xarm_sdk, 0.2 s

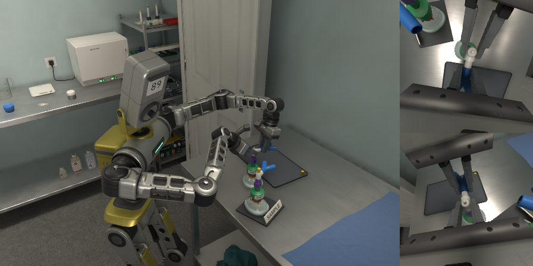R 448 245 181, 58 53 -62, 67 -75 -1, 19. L 485 278 181, -16 -13 -98, -67 74 1, 21. Base. Camera 581 -961 981, -26 82 -51, 96 28 -3
right.set_servo_cartesian([448.4, 245.4, 181.4, -179.0, -52.0, 41.1])
right.set_gripper_position(150)
left.set_servo_cartesian([485.5, 278.3, 181.4, 179.2, -12.0, -137.9])
left.set_gripper_position(160)
base.move(0.0, 0.0, 0.0)

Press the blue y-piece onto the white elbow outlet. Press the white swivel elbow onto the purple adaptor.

right.set_servo_cartesian([448.5, 245.4, 181.2, -179.0, -52.0, 41.1])
right.set_gripper_position(1)
left.set_servo_cartesian([479.4, 272.5, 181.3, 179.3, -12.1, -138.0])
left.set_gripper_position(3)
